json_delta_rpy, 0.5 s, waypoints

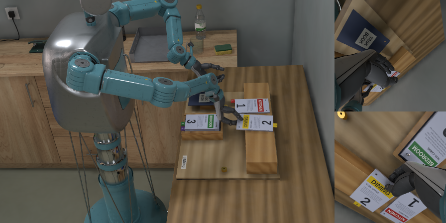R 608 -23 925, 91 -8 -41, -41 3 -91, 0, tips 15 42 122, 20 57 124, 4 57 124. L 528 196 1026, 100 -9 0, 0 0 100, 20, tips 15 -29 124, 21 -64 125, 5 -64 125. Base. Camera 599 -1634 2138, -15 80 -58, 99 11 -10

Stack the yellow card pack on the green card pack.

{"right": {"position": {"x": -4.9, "y": 0.7, "z": 15.8}, "rotation": {"roll": -0.7, "pitch": -9.7, "yaw": 0.1}, "thumb": {"thumb_x": 4.4, "thumb_y": 29.5, "thumb_z": -17.4}, "index": {"index_x": -0.6, "index_y": -22.0, "index_z": -11.1}, "middle": {"middle_x": 0.5, "middle_y": -12.4, "middle_z": -6.2}}, "left": {"position": {"x": -8.6, "y": -23.1, "z": -2.2}, "rotation": {"roll": 0.9, "pitch": 0.8, "yaw": -32.0}, "grip": 0.22, "thumb": {"thumb_x": 0.1, "thumb_y": 0.8, "thumb_z": 0.0}, "index": {"index_x": 0.0, "index_y": -0.7, "index_z": 0.0}, "middle": {"middle_x": 0.0, "middle_y": -0.7, "middle_z": 0.0}}, "base": {"forward": -0.1, "left": -0.2, "turn_left": 0.0}}
